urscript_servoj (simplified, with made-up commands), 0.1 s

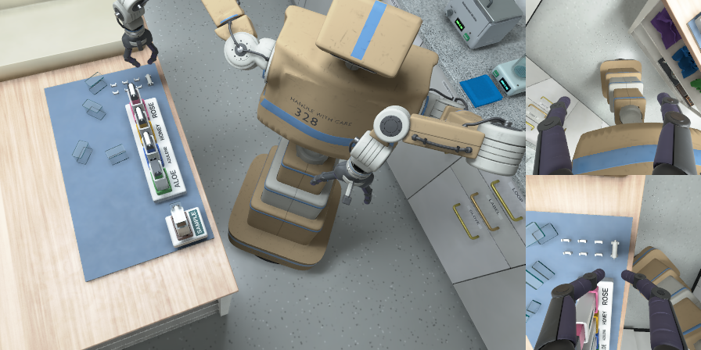R joints 53 138 -89 106 -57 19 -67, -20 -647 141, 0 0 -100, -65 76 0, 24, tips 0 -21 146, 0 19 147. L joints 138 10 -97 114 -69 43 -70, 270 84 311, 0 0 -100, 0 -100 0, 126, tips 0 75 146, 0 -74 147. Torso joints 542. Base. Camera 725 -76 1269, -40 -4 -91, -32 94 10
right: servoj([0.9212, 2.4102, -1.5610, 1.8537, -0.9946, 0.3345, -1.1642])
right: rq_move(207)
right: set_thumb([0.000, -0.021, 0.146])
right: set_index([0.000, 0.019, 0.147])
left: servoj([2.4148, 0.1667, -1.6865, 1.9872, -1.2129, 0.7547, -1.2275])
left: rq_move(0)
left: set_thumb([0.000, 0.075, 0.146])
left: set_index([0.000, -0.074, 0.147])
set_torso([0.542])
set_base([0.000, 0.000, 0.0000])

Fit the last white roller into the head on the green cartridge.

right: servoj([0.9724, 2.3611, -1.6772, 1.8146, -0.9321, 0.2790, -1.1871])
right: set_index([0.000, 0.020, 0.147])
set_base([0.000, 0.000, 0.0002])
